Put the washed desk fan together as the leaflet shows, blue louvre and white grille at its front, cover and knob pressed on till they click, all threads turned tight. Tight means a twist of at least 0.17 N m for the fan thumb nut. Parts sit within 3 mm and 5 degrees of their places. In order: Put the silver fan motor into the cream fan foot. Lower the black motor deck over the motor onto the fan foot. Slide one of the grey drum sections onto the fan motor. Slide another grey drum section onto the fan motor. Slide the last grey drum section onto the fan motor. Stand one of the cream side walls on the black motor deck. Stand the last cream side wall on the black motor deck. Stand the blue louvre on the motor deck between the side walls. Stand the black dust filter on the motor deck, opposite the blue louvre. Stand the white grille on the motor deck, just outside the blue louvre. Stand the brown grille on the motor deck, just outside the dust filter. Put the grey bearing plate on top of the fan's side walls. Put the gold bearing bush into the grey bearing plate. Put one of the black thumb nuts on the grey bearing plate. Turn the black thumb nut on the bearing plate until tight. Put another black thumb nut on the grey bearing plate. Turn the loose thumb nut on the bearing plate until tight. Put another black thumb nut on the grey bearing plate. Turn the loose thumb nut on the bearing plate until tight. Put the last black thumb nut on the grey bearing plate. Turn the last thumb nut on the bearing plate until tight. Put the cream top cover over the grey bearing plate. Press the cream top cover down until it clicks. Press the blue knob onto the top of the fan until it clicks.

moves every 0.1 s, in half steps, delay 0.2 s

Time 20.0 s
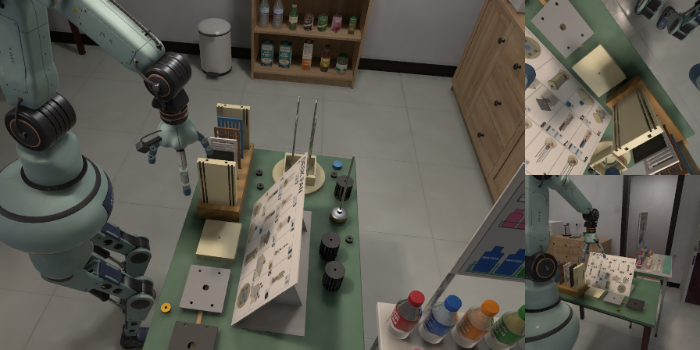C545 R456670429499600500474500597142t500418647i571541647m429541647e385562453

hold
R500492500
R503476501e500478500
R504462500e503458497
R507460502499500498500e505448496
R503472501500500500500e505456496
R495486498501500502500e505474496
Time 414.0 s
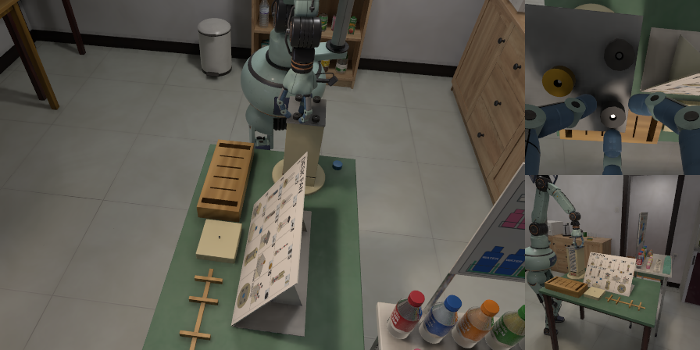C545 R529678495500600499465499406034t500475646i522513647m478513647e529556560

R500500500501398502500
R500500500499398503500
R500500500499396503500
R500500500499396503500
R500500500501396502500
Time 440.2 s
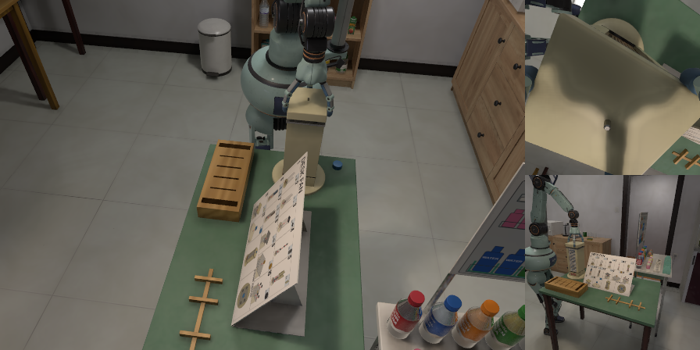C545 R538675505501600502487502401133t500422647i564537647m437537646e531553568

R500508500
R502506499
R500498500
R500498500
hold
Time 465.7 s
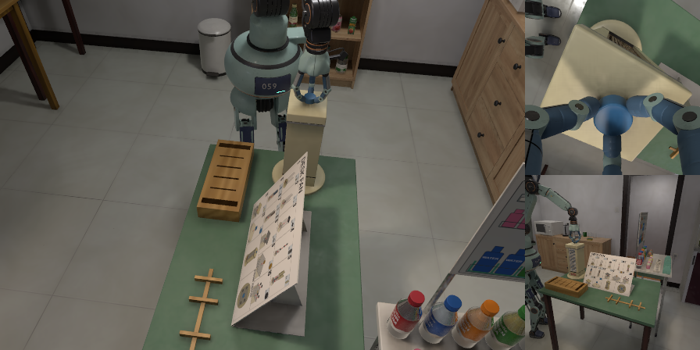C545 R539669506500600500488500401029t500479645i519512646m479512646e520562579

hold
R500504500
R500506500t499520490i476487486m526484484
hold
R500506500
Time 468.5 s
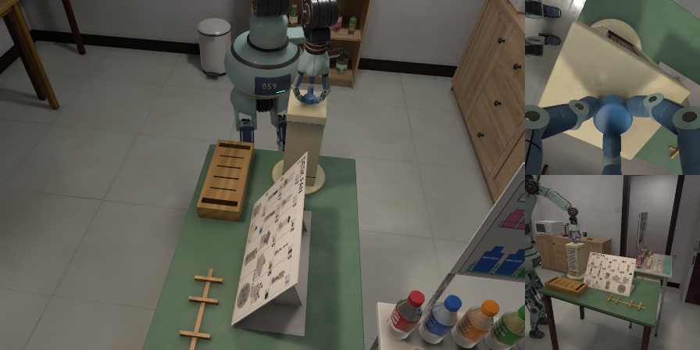C545 R538669506500600500487500401029t500478646i519512646m479511646e520562578

R500504500
hold
R503504501
R500502500
R498500501
R499500503
R500498504
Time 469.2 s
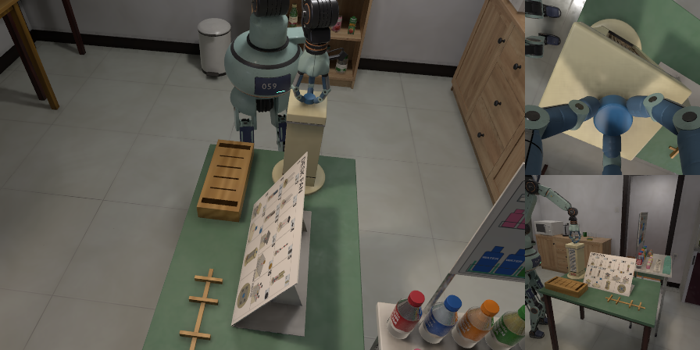C545 R538669506500600500488500401029t500478646i519512646m479511646e520562579

R500498504
R499502503
hold
R499504498
R500504500
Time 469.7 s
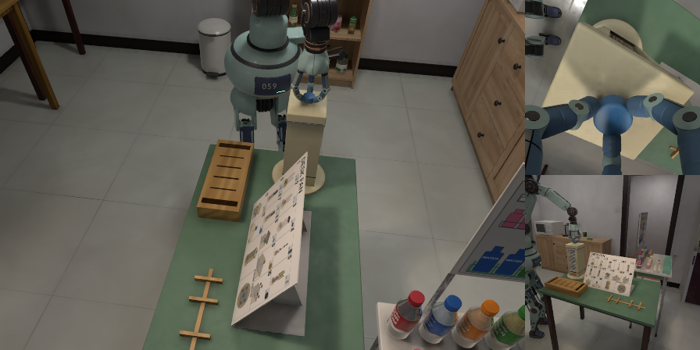C545 R538669507500600500488500401029t500478646i519512646m479511646e519562579

R500506500
hold
hold
R500502500t499520490i478486487m526485485
R500504500t499520490
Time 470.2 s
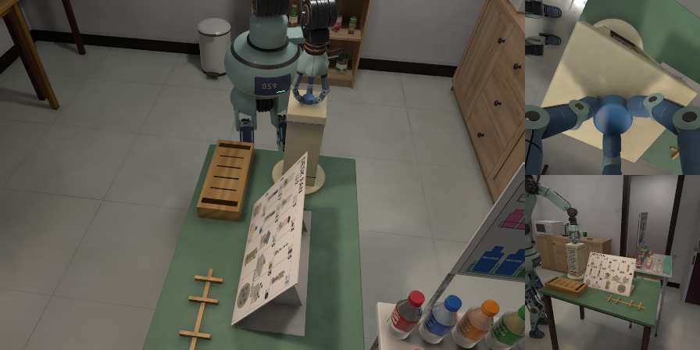C545 R538670507500600500488500401029t500478646i519512646m479511646e519562579

R502504499t499520490
R502504499t499520490m527484484
R500504500t499520490m526484484
Rt499520490
R500506500t499520490
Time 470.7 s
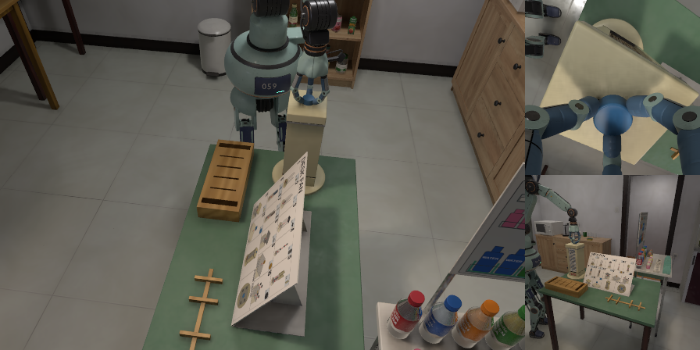C545 R538671507500600500488500401029t500478646i519511646m479511646e520562578

Rt499520490m526485484
Rt499520490
R502504499t499520489
Rt499520490m526485485
Rt499520490m525485485
R500500500
hold
Rt499520490m526484484
Rt499520490
Rt499520490
R502502499t499520490
R502508499t499520490
R500512500t499520490m525485485
R500514500t499520490
R502516499t499520490
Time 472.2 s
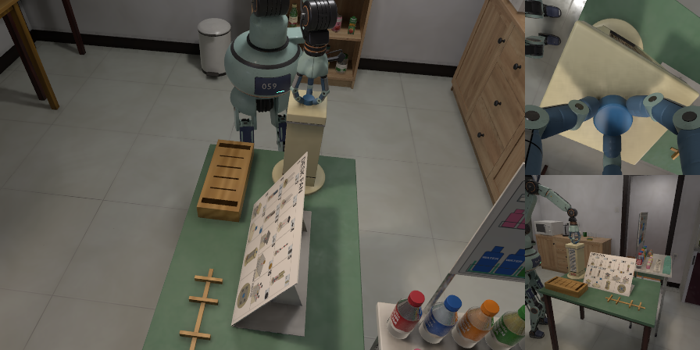C545 R538671507500600500488500401029t500479645i519511646m479511646e520562578

Rt499520490i478487488
Ri475485485m526486485
R502514499
hold
R501510497t500511495i486491493m515491493
R502502499t500501500i498499500m502499500
R502498499t500498500i502501500m499501500
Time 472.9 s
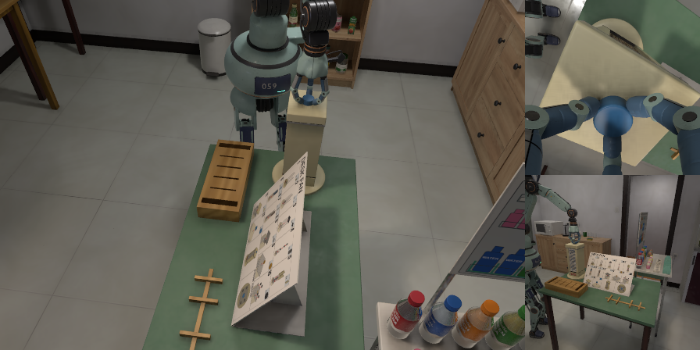C545 R538671507500600500488500401029t500478645i519511645m479512645e520562578

R500498500t500497500i503502500m497502500
Rt500491500i509505500m493505500
Rt500476500i521512500m480512500
R500496500t500474500i523513500m478513500
R500488500t500481500i517509500m484510500
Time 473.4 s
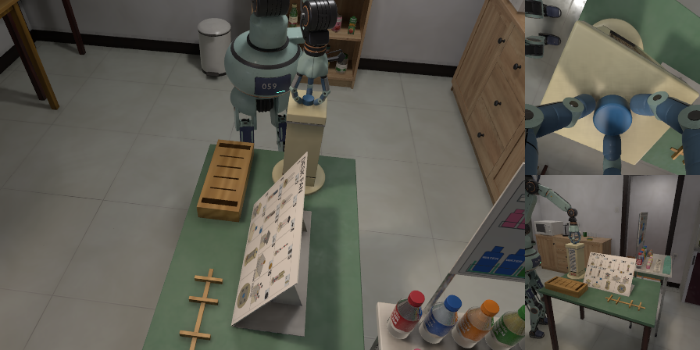C545 R538671507500600500488500401050t500467646i528517646m471517646e520562578

R500476500m492505500
R500466500
R498454505
R496438515
R492440532
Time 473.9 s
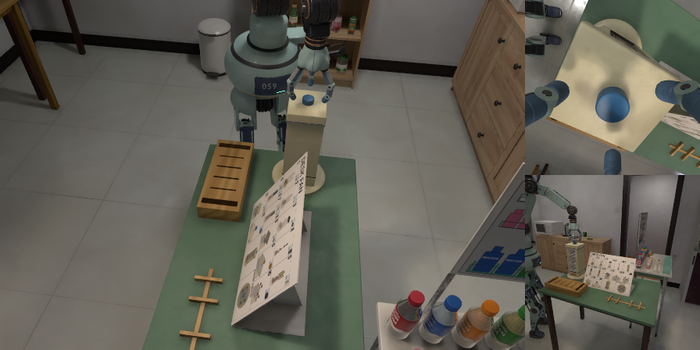C545 R538663507500600500488500401088t500448646i545526646m455526647e519560582

R487456556
R483470571
R481476576
R480480570
R484484557
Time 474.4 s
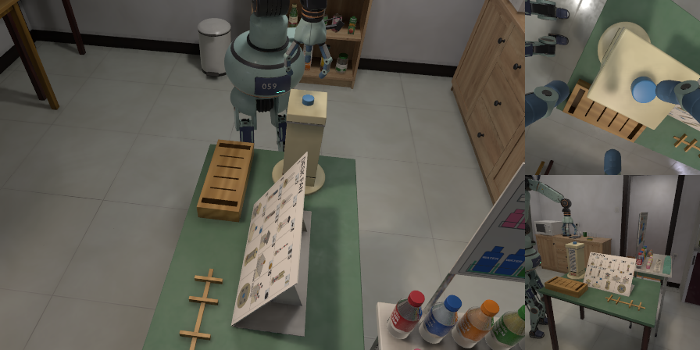C545 R535652520500600500488500401088t500448646i545526646m455526647e515555595

R489488544
R493492529
R496496517
hold
hold
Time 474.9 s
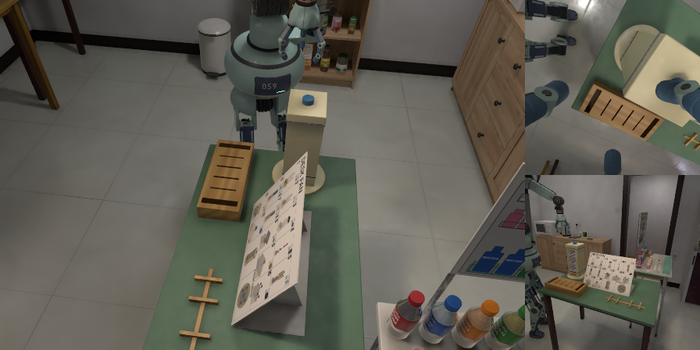C545 R531648533500600500488500401088t500448646i545526646m455526647e511552610

R500500500
hold
hold
hold
hold
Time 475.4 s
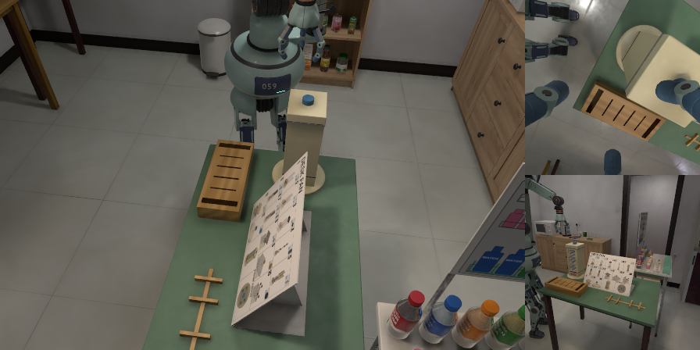C545 R531648533500600500488500401088t500448646i545526646m455526647e511551611

hold
hold
hold
hold
hold
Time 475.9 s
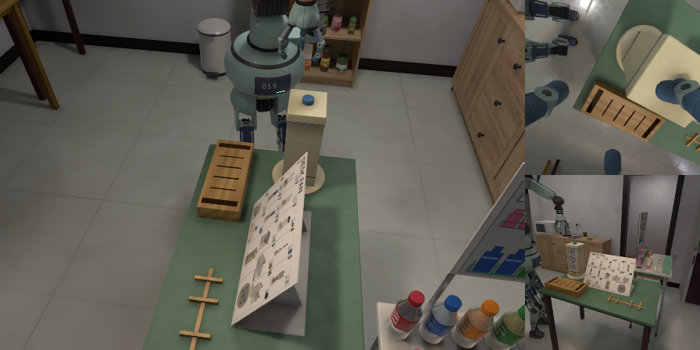C545 R531648533500600500488500401088t500448646i545526646m455526647e511551611

done
